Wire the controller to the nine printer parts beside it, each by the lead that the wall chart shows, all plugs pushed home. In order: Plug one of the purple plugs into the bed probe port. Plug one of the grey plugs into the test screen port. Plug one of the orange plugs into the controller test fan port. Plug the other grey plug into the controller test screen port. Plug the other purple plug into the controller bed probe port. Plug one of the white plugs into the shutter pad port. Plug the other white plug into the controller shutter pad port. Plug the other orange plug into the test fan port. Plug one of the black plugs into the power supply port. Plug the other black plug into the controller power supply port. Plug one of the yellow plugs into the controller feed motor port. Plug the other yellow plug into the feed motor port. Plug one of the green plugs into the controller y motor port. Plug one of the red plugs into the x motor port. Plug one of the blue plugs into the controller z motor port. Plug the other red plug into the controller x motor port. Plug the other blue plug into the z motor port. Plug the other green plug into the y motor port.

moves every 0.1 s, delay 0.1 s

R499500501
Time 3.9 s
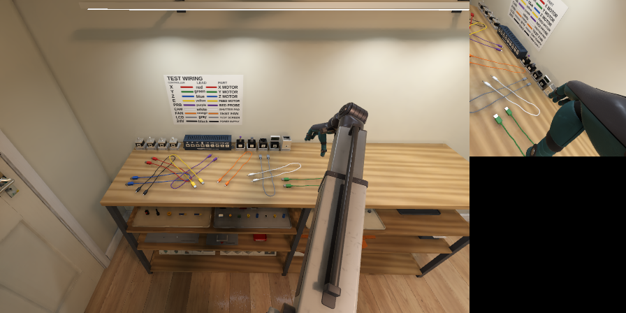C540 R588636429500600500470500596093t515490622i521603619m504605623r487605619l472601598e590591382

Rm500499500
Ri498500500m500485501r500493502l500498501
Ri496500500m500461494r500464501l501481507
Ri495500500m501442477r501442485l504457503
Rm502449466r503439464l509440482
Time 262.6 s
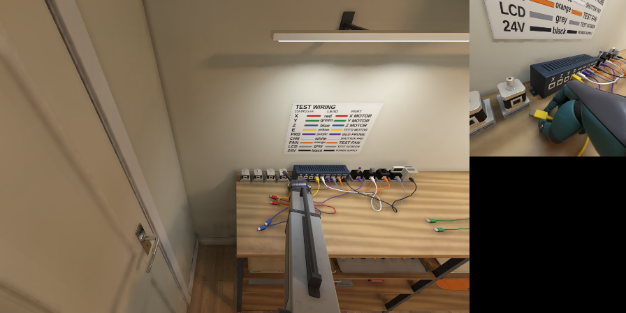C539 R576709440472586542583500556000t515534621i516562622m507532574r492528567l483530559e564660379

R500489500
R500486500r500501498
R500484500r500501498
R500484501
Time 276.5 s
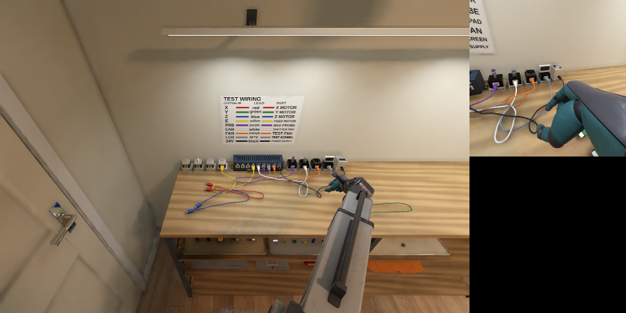C540 R615690417459587529557500582014t515525622i515571623m507536586r491531578l481532570e607644359

R554501478500470500500
R555506478500469500500
R553510478500470500500
R548514480499473500500
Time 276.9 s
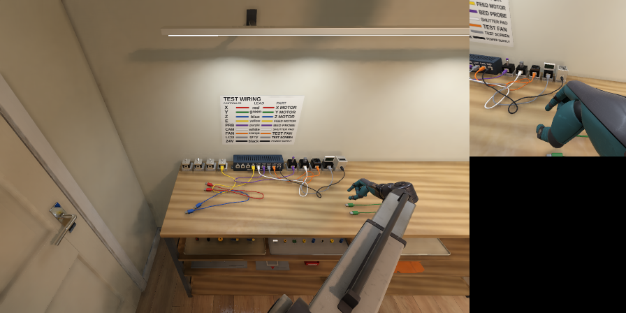C539 R638688407451587509517499598014t515525622i515571623m507536586r491531578l481532570e642642359

R540517483499477500500
R526520489499484500500
R514520494499491500500
R505513498
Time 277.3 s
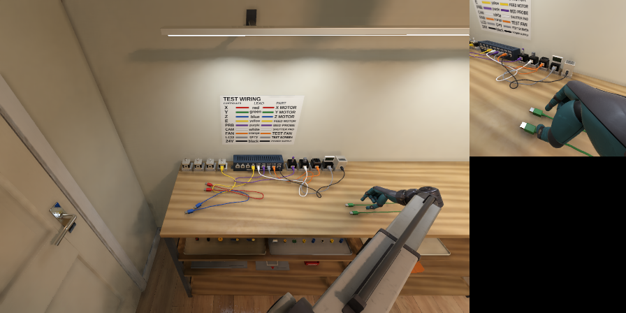C539 R650695402450586497494500600014t515525622i515571623m507536586r491531578l481532570e659648361

R501505500500499500500
hold
R499500501
hold
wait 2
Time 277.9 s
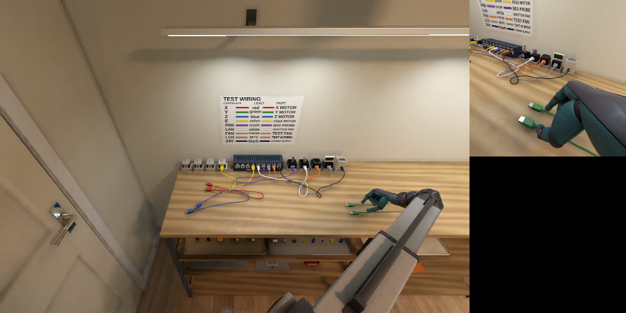C539 R651698401450586496492500600014t515525622i515571623m507536586r491531578l481532570e662651361

hold
R500499500
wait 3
R493507499500501500500
R487515497500503500500
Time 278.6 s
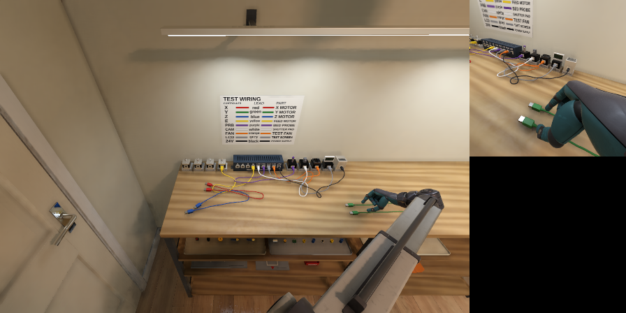C539 R651697401450586496492500600014t515525622i515571623m507536586r491531578l481532570e662651361

R485518497500504499500
R486517498500503499500t500502500i500502500
R490514499t500506500i500498500
R494511500t500509500i500494500
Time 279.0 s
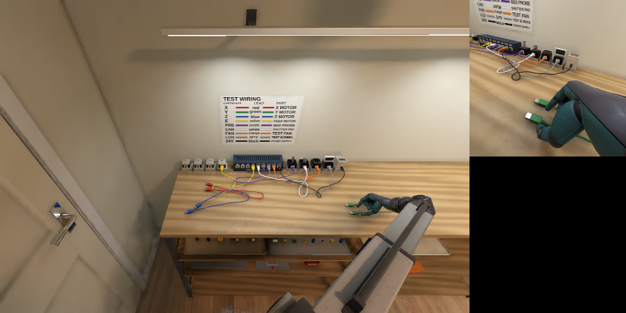C539 R646705400450587498496500600013t515525622i515571623m507536586r491531578l481532570e656657358

R497507501i500492500
R498504501i501491499
R499501500t500504500i500496500
Ri500497500
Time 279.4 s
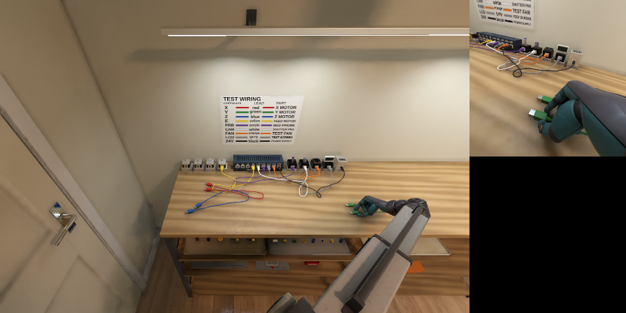C539 R644708400450587498496500600002t515533622i515564622m507536586r491531578l481532570e655660358

Rt500502499i500499500r500500499
R499501501t501508496i501491498m500499497r500499496l501500498
Rt502515493i503485496m500498496l502499496
Rt501513495i502487497m500498496r500499496
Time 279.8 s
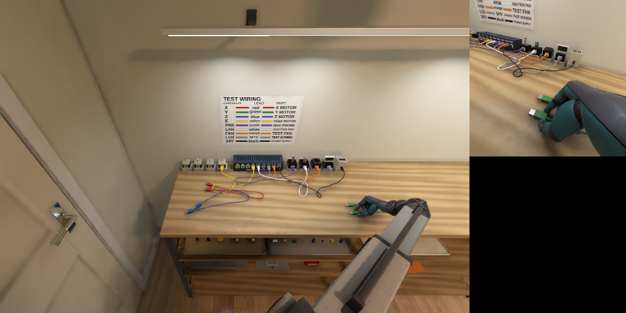C539 R644708400450587498496500600000t515535622i516563622m507536586r491531577l482532570e655660358

Rt500509497i501492498m500498496r500499496l502500496
Rt500506498i500493498m500498496r500499496l502500496
Rm500499496r500499496l501499496
R499499500m500499496r500499496l501499496
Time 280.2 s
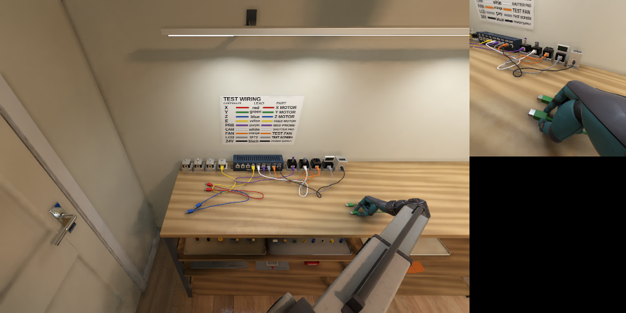C539 R644708400450587498496500600000t515536621i516562622m507534580r492530573l483531564e655660358

R499498500m500499496r500499496
R499497501i501493499m500499496r500499496l500500498
R499495501m500499496r500499496l500501498
R499493501
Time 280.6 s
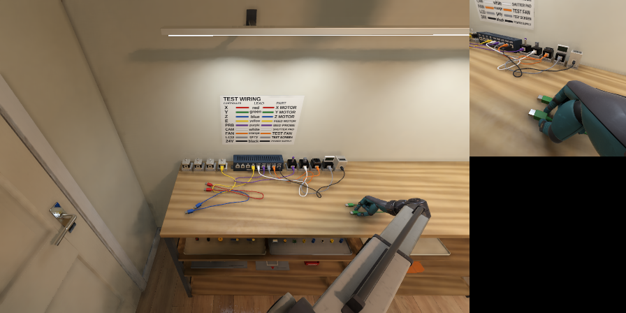C539 R644707400450587498496500600000t515535621i516562622m507532575r492528569l483530559e655659358

R499489501m500500497r500500497
R499486501
R499484500
R499483500
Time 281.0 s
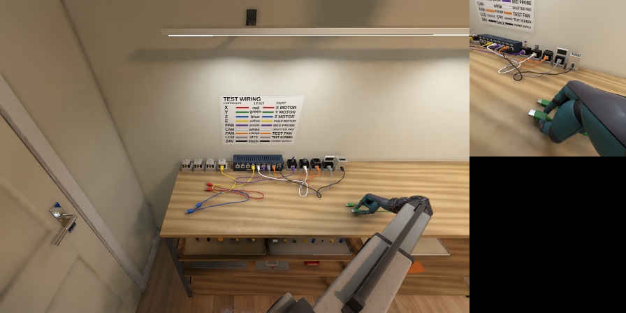C539 R644703400450587498496500600000t515535621i516562622m507532572r492528566l483531558e654655358

R499486501
R499490501
R499495501
hold
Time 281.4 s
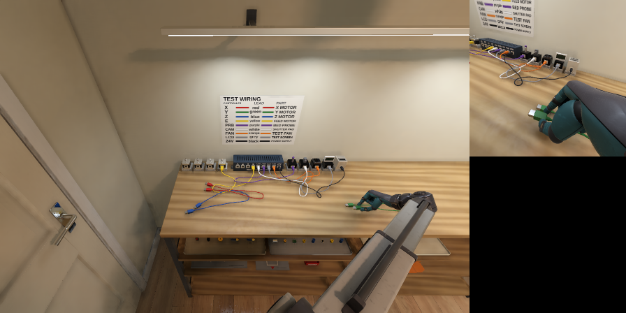C539 R644697400450587498496500600000t515535621i516562622m507532572r492528566l483531558e654650358

hold
R495479501499502508500
R492458501499504515500
R490449501500504517500t501508498i501493499r500501498
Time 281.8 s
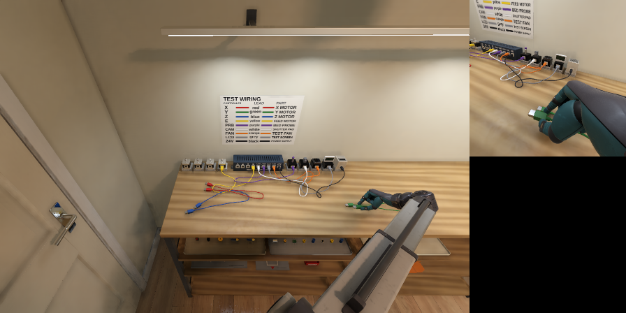C539 R643694400446584499498500600000t515535621i516562622m507532572r492528566l483531558e655648358

R489449501500504517500t501510497i501491498m500500499
R490452501500504516500t502512496i502489497r500500497l501500500
R490454501501505516500t502514495i502488497r500500497
R489450501501506515500t502516494i502486496m500500499
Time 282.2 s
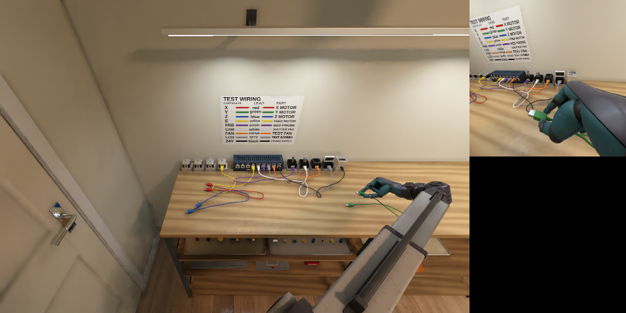C539 R639672400428569503504500600000t515535622i516561622m507532571r492529565l483531558e657636356

R488447500501507514500t502517493i502484495
R486443499502509513500
R485442499502510512500
R485441499502510511500t502516494
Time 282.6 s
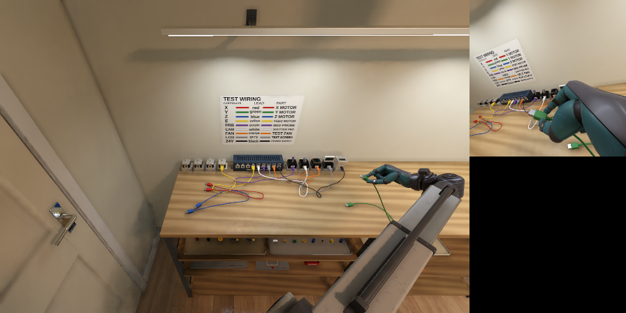C539 R633646400416552514517500599000t515536621i516561622m507532570r492529564l483531557e652620350

R486442500503510511500
R486444500503510510500
R486447499503509510500
R485445500503510509500
